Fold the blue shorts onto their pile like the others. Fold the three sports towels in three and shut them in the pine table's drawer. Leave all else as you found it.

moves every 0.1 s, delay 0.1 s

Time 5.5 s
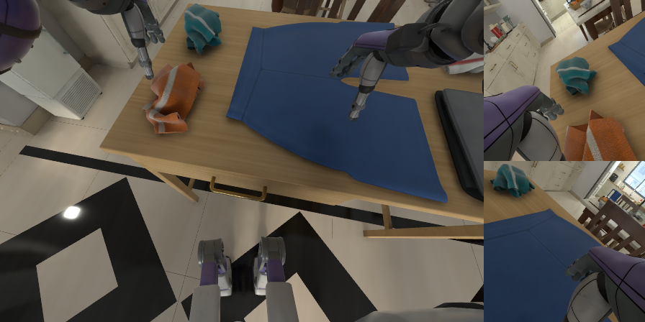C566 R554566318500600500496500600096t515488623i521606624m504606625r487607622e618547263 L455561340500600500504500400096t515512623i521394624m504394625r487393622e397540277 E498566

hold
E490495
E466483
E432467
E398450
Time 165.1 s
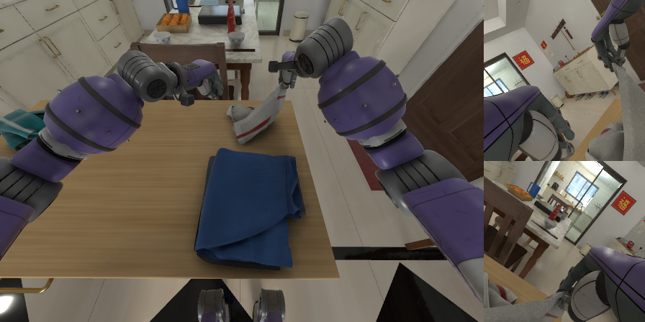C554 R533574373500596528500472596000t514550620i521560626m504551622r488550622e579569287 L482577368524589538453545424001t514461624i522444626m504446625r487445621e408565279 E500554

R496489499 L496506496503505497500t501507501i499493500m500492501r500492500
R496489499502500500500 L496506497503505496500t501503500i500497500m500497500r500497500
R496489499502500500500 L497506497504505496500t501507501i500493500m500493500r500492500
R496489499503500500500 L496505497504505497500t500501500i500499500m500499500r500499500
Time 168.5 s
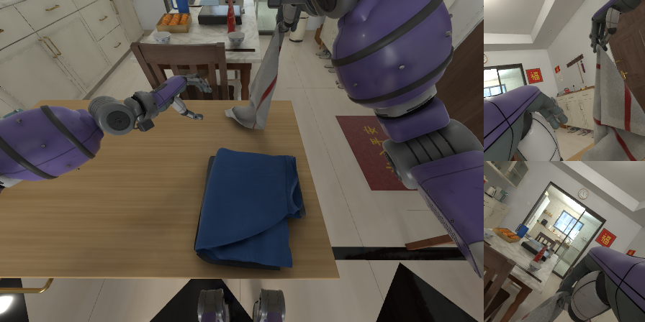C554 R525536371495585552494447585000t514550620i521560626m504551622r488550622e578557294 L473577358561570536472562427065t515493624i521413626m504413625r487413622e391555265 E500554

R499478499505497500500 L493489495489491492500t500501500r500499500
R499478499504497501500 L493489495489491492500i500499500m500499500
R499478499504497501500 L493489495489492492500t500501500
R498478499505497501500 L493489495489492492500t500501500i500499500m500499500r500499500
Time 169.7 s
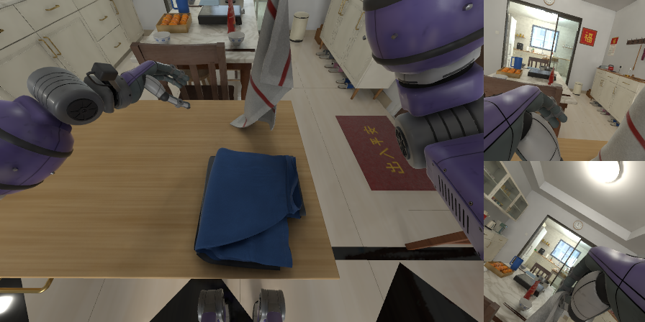C554 R523509371485573567485431571000t514550620i521560626m504551622r488550622e577548297 L464564351573562529519522404070t515496624i521411626m504410625r488410622e390563257 E500554

R498478499505497501500 L493489495489492492500
R499479499505497501500e501489502 L495490495489492492500
R499484499503497500500 L496492496491494494500
R499489500502498500500 L497494497494496496500
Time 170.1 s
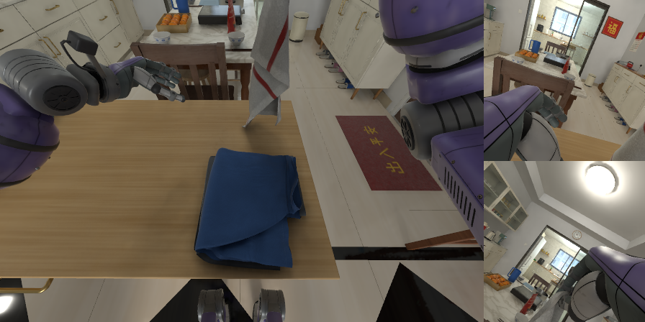C554 R522500371481568571483427566000t514550620i521560626m504551622r488550622e577544298 L462559349576558528532504405071t515496624i521410626m504410625r488409622e389562257 E500554

R499494500
hold
L500500500500500500500
hold
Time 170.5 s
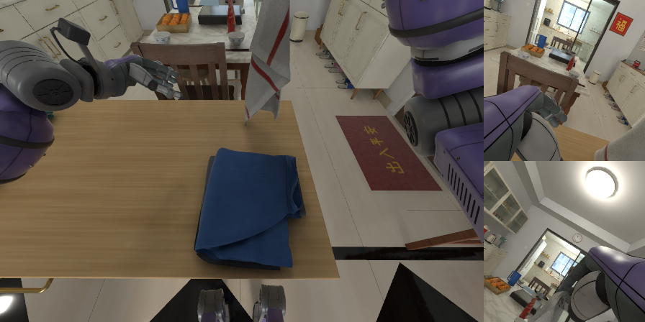C554 R522498371481567571482426565000t514550620i521560626m504551622r488550622e577542299 L461558348577558528534500406071t515496624i521410626m504410625r488409622e389561257 E500554

hold
hold
B500502500
B499505500
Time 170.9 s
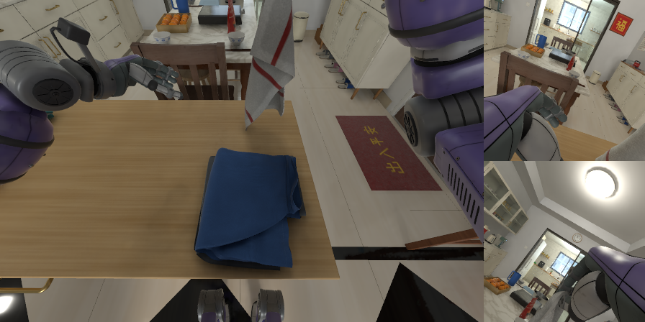C554 R522498371481567571483426565000t514550620i521560626m504551622r488550622e577542299 L461558348577558528534500406071t515496624i521410626m504410625r488409622e389561257 E500554

B498509500
B497513500
B497517500
B496519500
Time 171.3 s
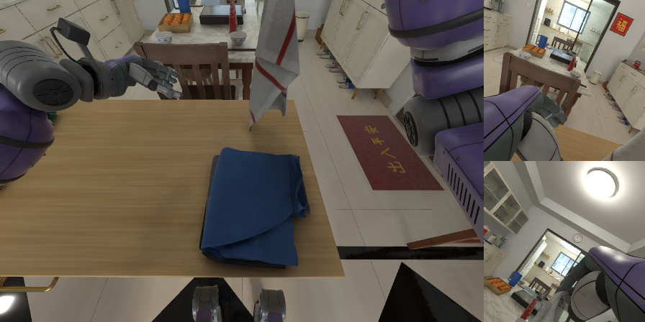C554 R522498371480567571483426565000t514550620i521560626m504551622r488550622e578542299 L461558348577558528534500406071t515496624i521410626m504410625r488409622e390561257 E500554

B496522500
B495525499
B495528499
B494531500
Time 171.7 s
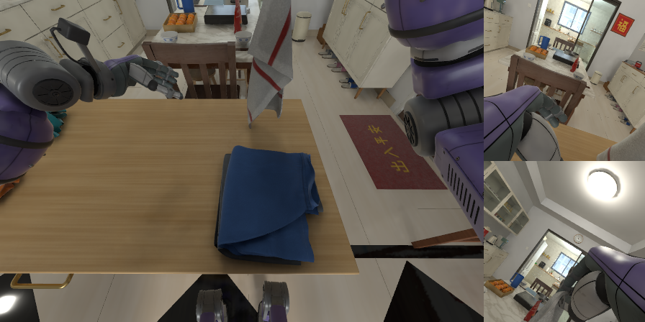C554 R522498371480567571483426565000t514550620i521560626m504551622r488550622e578542299 L461558348577558528534500406071t515496624i521410626m504410625r488409622e390561257 E500554

B494533500
B493535500
B492537499
B492539499
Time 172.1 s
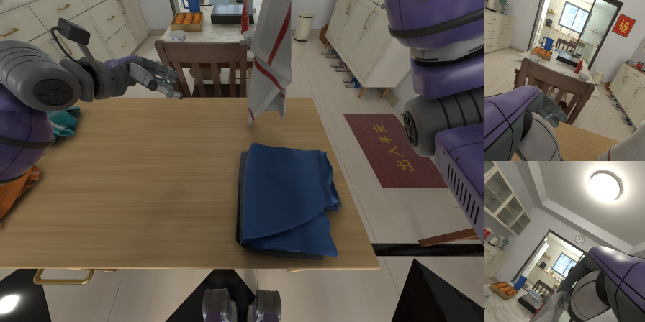C554 R522498371480567571483426565000t514550620i521560626m504551622r488550622e579542299 L461558348577558528534500406071t515496624i521410626m504410625r488409622e391561257 E500554

B492539499
B492541500
B492542500
B492542500
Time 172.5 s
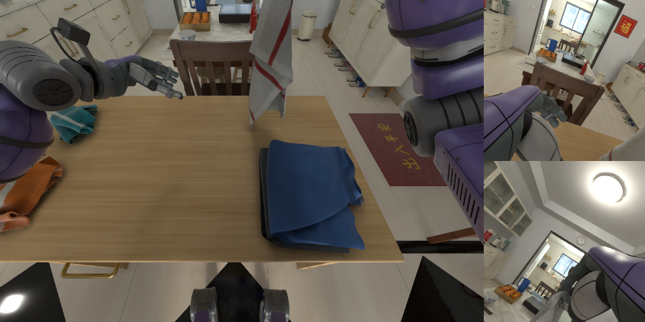C554 R522498371481567571483426565000t514550620i521560626m504551622r488550622e579542299 L461558348577558528534500406071t515496624i521410626m504410625r488409622e391561257 E500554

B492542499
B492541499
B492541499
B492540500
